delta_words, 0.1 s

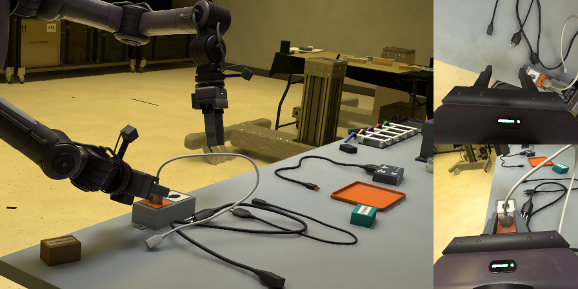R -87 443 1328, 53 39 76, 82 0 -57, 34. L 31 372 1500, 17 96 -24, -27 -18 -94, 60. Camera 1318, 2 25 97, 100 -9 0

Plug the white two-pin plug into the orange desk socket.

R down 1 tipaway 0 close 34 L right 0
